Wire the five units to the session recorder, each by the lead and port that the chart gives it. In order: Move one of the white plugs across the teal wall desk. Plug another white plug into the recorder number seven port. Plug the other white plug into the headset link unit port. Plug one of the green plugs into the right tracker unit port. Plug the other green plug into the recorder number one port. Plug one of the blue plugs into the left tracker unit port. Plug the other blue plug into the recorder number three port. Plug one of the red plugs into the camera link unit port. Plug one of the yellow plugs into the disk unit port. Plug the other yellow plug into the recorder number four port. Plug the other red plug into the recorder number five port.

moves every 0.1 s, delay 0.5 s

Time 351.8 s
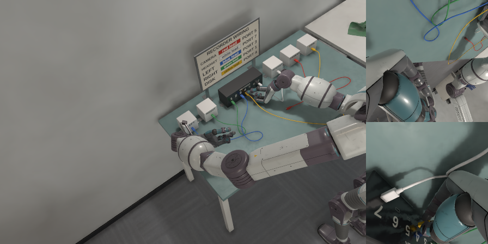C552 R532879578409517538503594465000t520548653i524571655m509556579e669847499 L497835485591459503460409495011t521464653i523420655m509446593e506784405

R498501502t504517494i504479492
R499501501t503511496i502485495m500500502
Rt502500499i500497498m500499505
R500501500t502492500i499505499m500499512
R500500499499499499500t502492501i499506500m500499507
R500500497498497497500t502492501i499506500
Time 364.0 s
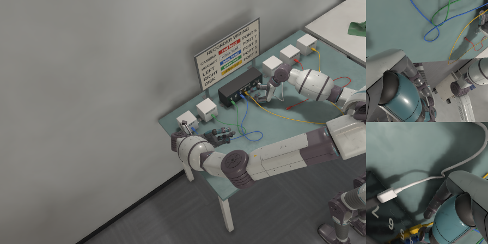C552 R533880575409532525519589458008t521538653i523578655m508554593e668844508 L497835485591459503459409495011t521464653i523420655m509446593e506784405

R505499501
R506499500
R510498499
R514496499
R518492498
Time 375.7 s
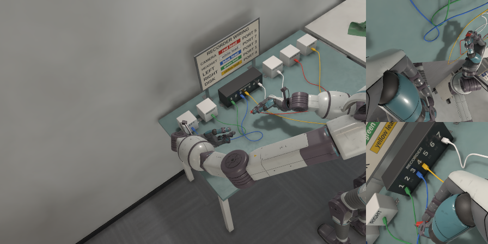C552 R535866536407534483505554584000t524545654i524569655m509556579e696851501 L497835485591459503460409495011t521464653i523420655m509446593e506784405

R503498513486511503500e490501486
R504499514486511503500e491501487
R505500514486511503500e491501487
R506502514486511503500e491501487
R505500514486511504500e490501488
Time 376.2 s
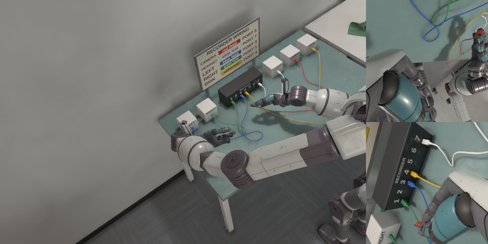C552 R536863544403524495515574565000t524545654i524569655m509556579e691853494 L497835485591459503460409495011t521464653i523420655m509446593e506784405

R505500514487511503500e490500490
R505501514487511503500e494499499
R505502516486511503500e497498509
R505507518486511503500t502512496i502488496e497498508
R504512519487511503500t502513495i502487495e496498508
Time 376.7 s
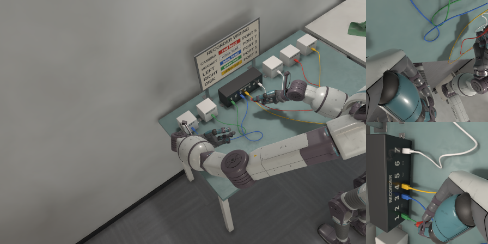C552 R538862552402518509520589540000t524545654i524569655m509556579e685853488 L497835485591459503459409495011t521464653i523420655m509446593e506784405

R503515521487510503500t502514495i502486495e494498506
R503519522487509503500e496498509
R502518520489509503500t502513496i502487495e496498509
R502516517491508502500t502514496i502486495
R501511512493505501500
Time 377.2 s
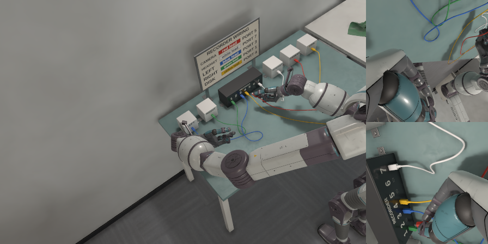C552 R541863561405516525519597511000t524545654i524569655m509556578e682853488 L497835485591459503459409495011t521464653i523420655m509446593e506784405

R500506507496503501500t498510497i502490497
R500503503t497509497i501491497
Rt498506498i501493498
Rm500500501
hold
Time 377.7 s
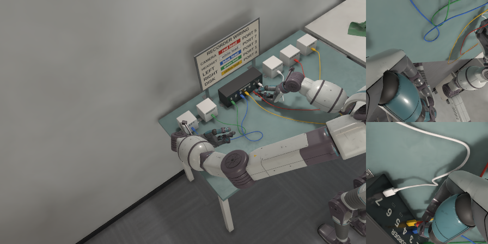C552 R543873573409517538513598487000t525545653i524569655m509556579e679852491 L497835485591459503459409495011t521464653i523420655m509446593e506784405

R500500500499500500500
R499501503497500499500
R497503506496501498500e495496511
R495505509494501497500e489494512
R494507511492501497500e483493510
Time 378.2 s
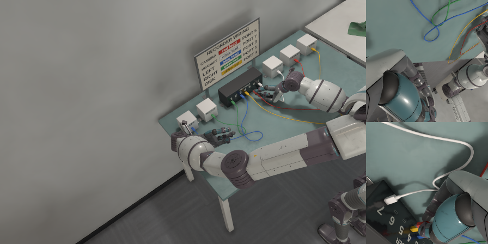C552 R543874575410518540512598483000t522545653i524570655m509556579e678851491 L497835485591459503459409495011t521464653i523420655m509446593e506784405

R493504510493501498500t499508498
R495503508496501498500t499507498
R497502505t500507498
R499501503
hold
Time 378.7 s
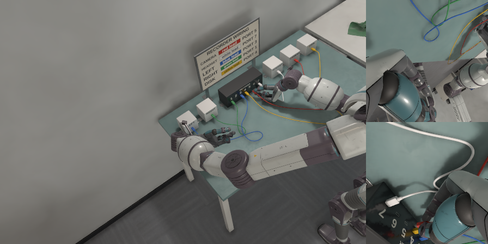C552 R542876577411522539514596477000t522545653i524570655m509556579e675850495 L497835485591459503460409495011t521464653i523420655m509446593e506784405

hold
hold
R499501501499500501500
R498501503498500503500e503500506
R499501503498500503500e504499507
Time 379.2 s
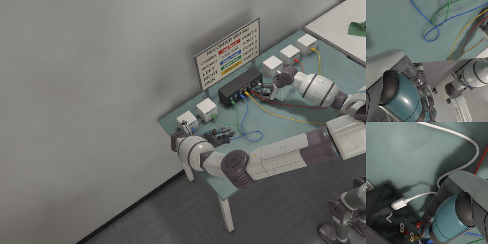C552 R540878581412527539516594471000t522545653i524570655m509556579e670848498 L497835485591459503459409495011t521464653i523420655m509446593e506784405

R500501502t500508498e502499504
R498499501t500507498e500499502
R498501500
R498501501
R498501501
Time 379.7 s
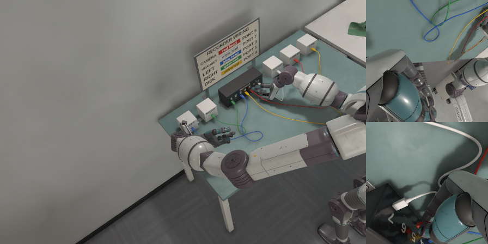C552 R539878581411525538514594469000t522545653i524570655m509556579e671847499 L497835485591459503459409495011t521464653i523420655m509446593e506784405

R498502501t500508498i501492497
R498502501t501509498i502490497
Rt501510497i502489496
R498502502t501512496i502487496m500500499
Rt501513496i502486495
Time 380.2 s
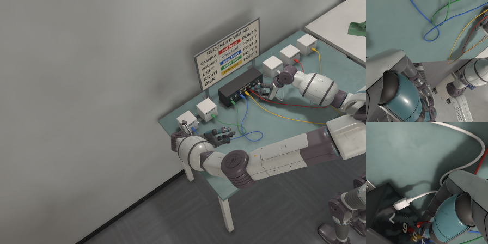C552 R539878582411525538513594469000t522545653i524570655m509556579e671847500 L497835485591459503459409495011t521464653i523420655m509446593e506784405

Rt502514496i503484495
hold
hold
R498500502
R497500503
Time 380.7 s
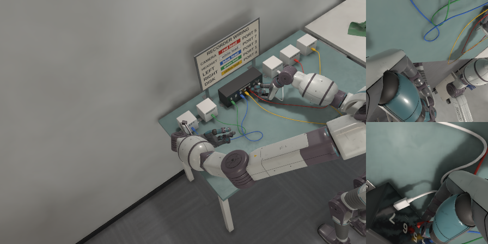C552 R538879582411525538513594469000t521546653i524570655m509556579e670847500 L497835485591459503460409495011t521464653i523420655m509446593e506784405

R497501503
R497501503
R497501503
hold
hold
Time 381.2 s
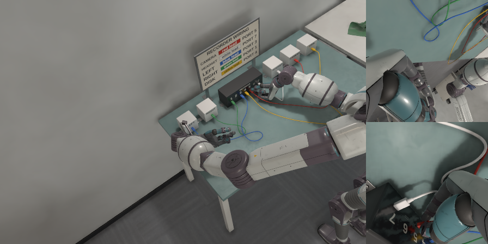C552 R538879582411525538513594469000t521547653i525570656m509556579e670847500 L497835485591459503460409495011t521464653i523420655m509446593e506784405

R497502503499500502500t503517494i502480492e502499506
R497503504497500504500t504518494i503479492e506499508
R498503504496500506500e505500505
R498502504495500508500t505518494e504501502
R499502505495500508500e503501501
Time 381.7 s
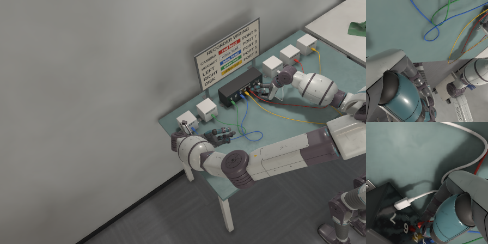C552 R538879582411525538513594469000t520547653i525570656m509556579e670847501 L497835485591459503460409495011t521464653i523420655m509446593e506784405

R499502505496500506500
R499501505498500504500
hold
hold
hold
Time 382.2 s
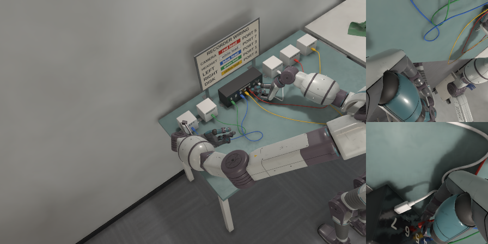C552 R538880583409518537503592462000t518549652i527570656m509556579e673847502 L497835485591459503460409495011t521464653i523420655m509446593e506784405

R498499503
R498498504
R498498504497500502500
R498497505494500505500
R498497505492500506500
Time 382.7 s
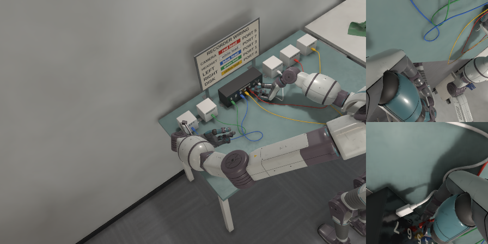C552 R539880583408516536500592460000t517549652i527570656m509556579e674848502 L497835485591459503460409495011t521464653i523420655m509446593e506784405

R498497505491501506500
R497498504494501504500
R497499503499500502500
R496500503507500497500
R496500502512500494500
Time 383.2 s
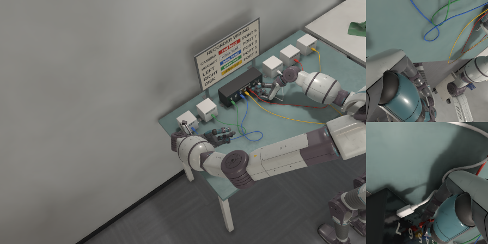C552 R539879584407514535496589454000t517549652i527570656m509556579e674847502 L497835485591459503460409495011t521464653i523420655m509446593e506784405

R496500502510500495500
hold
hold
R497499502
R497499501t505510497i500484494m500499503
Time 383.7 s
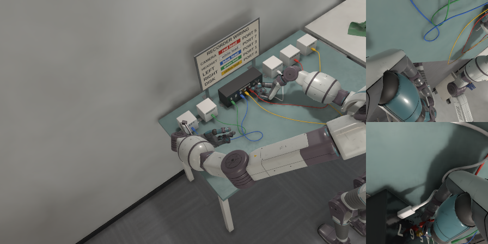C552 R539879584407514535496588454000t517549652i527570656m509556579e673847502 L497835485591459503460409495011t521464653i523420655m509446593e506784405

R498499501t505499500i499496498m500498509
R498499500t505491501i498505499m500499509
R499499499500499498500t505491501i498507499m500500508
R500500497500497495500t503493501i498508500m500500507
R502499496500496493500t500497500i498506500
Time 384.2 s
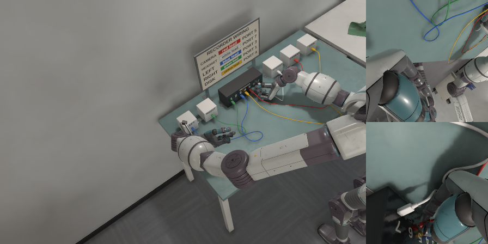C552 R538879584408515536499591459000t517549652i527570656m509556579e673847502 L497835485591459503460409495011t521464653i523420655m509446593e506784405

R503499495499496492500
R503499495499496492500t499501500e499495513
R502499496500495492500
R501499496500496493500i500498500
R501499496499497494500
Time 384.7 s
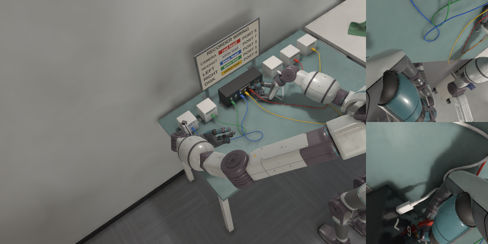C552 R538879583408519533504591459006t522539653i524577655m509554592e673847503 L497835485591459503459409495011t521464653i523420655m509446593e506784405

R501499497499498496500i500498500
R500498500
hold
hold
hold
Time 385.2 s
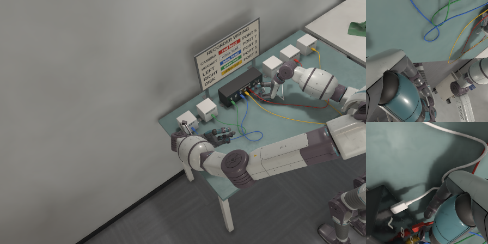C552 R540880580409532527520589459006t521539653i523578655m509554593e672845508 L497835485591459503459409495011t521464653i523420655m509446593e506784405

Rt500501500
R499500499499500502500t500504500i500497500
R498501499498500503500t500505500i500496500
R499501499498500503500t500505500i500496500
Rt500505500i500495500
R500500501499500502500t500505500i501495500
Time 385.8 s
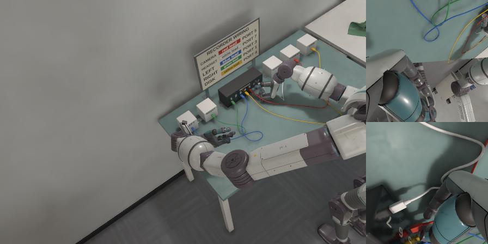C552 R540879580410535525522588459006t521540653i523577655m509554593e671844510 L497835485591459503459409495011t521464653i523420655m509446593e506784405

R499500501499500502500t500502500i500499500
R499500501t501509497i501492497m500500498
Rt502515495i502485495m500499496
R499500501t502519494i503481494
Ri503482494m500500496
